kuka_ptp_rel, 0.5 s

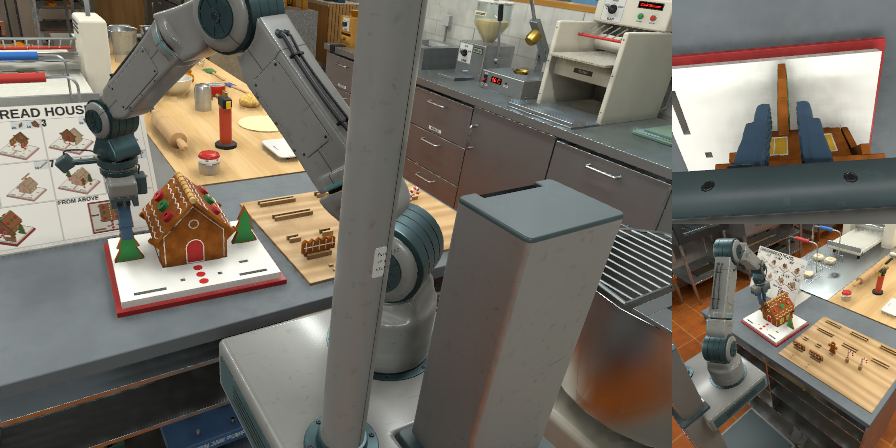R joints -33 37 -3 94 2 48 -58, 532 281 95, 0 0 -100, 100 -6 0, 20. Torso joints 573. Base. Camera -429 406 603, 75 -47 -46, -50 -86 8

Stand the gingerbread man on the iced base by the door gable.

PTP_REL {A1 6.17, A2 -10.74, A3 0.56, A4 2.38, A5 0.23, A6 7.94, A7 -6.49}
GRIP(26.3)
